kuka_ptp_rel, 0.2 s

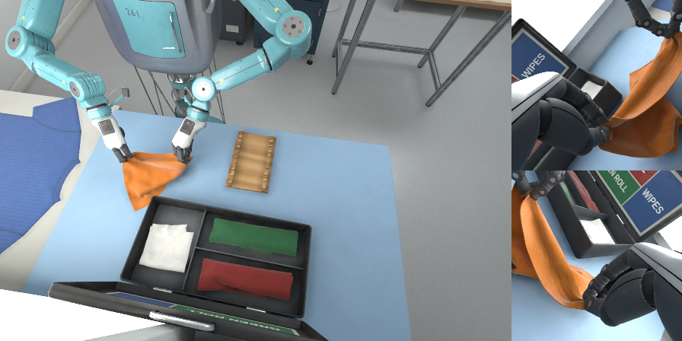R joints 59 20 -72 93 32 -62 40, 519 0 955, 6 4 -100, 86 51 8, 0, tips 15 44 122, 22 51 124, 4 54 124. L joints 79 54 -103 114 22 -45 73, 499 186 962, 18 -6 -98, -93 32 -19, 0, tips 15 -44 122, 22 -56 125, 4 -55 124. Torso joints 391. Base. Camera 894 441 1683, -46 -4 -89, -14 99 3

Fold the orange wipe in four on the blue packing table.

R: PTP_REL {A1 0.92, A2 2.74, A3 1.21, A4 2.84, A5 2.24, A6 -0.47, A7 -1.45}
L: PTP_REL {A1 3.48, A2 -1.09, A3 -0.85, A4 -0.20, A5 4.47, A6 1.23, A7 -3.39}
